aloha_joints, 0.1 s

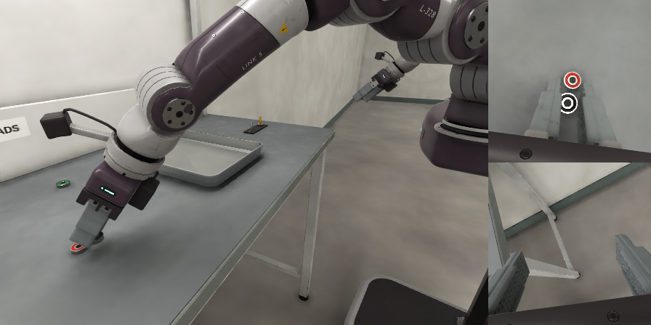R joints 31 -6 36 134 -49 -31 -149, 386 -278 99, 68 5 -73, -9 -98 -15, 94. L joints 55 67 -7 65 25 21 145, 475 720 40, 46 38 -80, 65 -76 1, 21. Torso joints 662. Camera 115 825 269, 57 -73 -39, -79 -61 -1
[0.958, 1.169, -0.120, 1.127, 0.437, 0.372, 2.531, 0.23, 0.532, -0.103, 0.628, 2.338, -0.860, -0.542, -2.604, 1.00, 0.662]

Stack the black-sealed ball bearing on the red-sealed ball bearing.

[0.957, 1.181, -0.125, 1.110, 0.425, 0.382, 2.544, 0.00, 0.531, -0.103, 0.628, 2.338, -0.858, -0.541, -2.604, 1.00, 0.662]
